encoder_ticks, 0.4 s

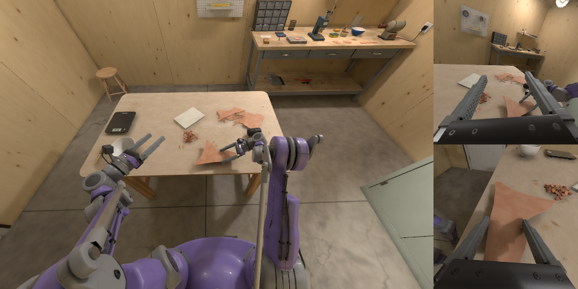R joints 8 51 144 58 98 79, 498 -51 45, -7 85 -52, 100 8 0, 70. L joints 40 -6 134 90 71 107, 410 241 344, 85 -52 -7, -47 -82 34, 80. Torso joints 322. Camera 30 -2 813, 59 -2 -81, -3 -100 0
2139,2633,3684,2711,3167,2947,70,2499,1980,3569,3077,2854,3267,80,322

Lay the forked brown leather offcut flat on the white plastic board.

2140,2632,3683,2714,3169,2946,60,2499,1980,3569,3077,2855,3267,80,322
